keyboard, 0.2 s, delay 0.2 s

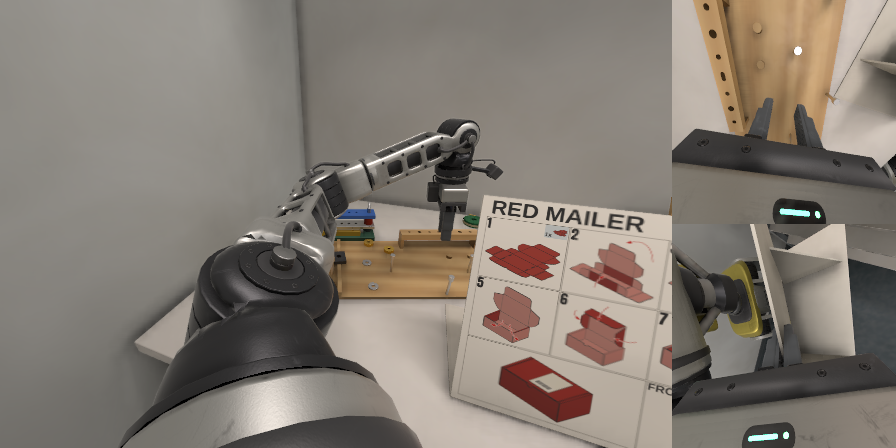R 224 231 -140, -54 82 20, 83 49 25, 3. L 251 292 499, 8 100 -3, -23 -1 -97, 31. Base. Head 74 29. Camera 405, 0 48 88, 100 0 0

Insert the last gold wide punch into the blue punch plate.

R> x3 L> d43 f6 s23 l1
